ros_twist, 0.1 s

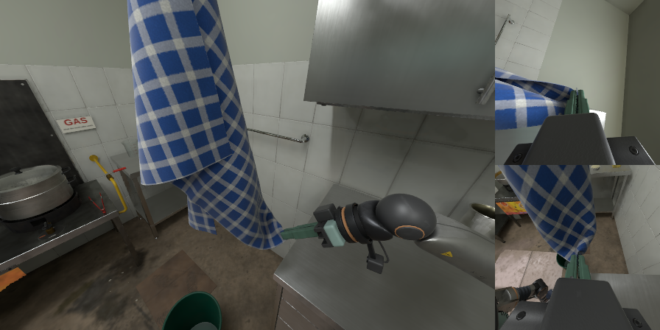R 403 -131 1087, 46 58 -67, 69 -71 -14, 2. L 446 70 1707, 95 -24 18, -6 44 90, 2. Head -5 28. Camera 131 -8 1429, 88 -8 -47, -9 -100 0

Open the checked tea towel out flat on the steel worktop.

right_twist: {linear: {x: 0.000, y: 0.000, z: 0.000}, angular: {x: 0.00, y: 0.00, z: 0.00}}
right_gripper: {position: 0.000}
left_twist: {linear: {x: 0.000, y: 0.000, z: 0.000}, angular: {x: 0.00, y: 0.00, z: 0.00}}
left_gripper: {position: 0.000}
head: {pan: 0.00, tilt: 0.00}
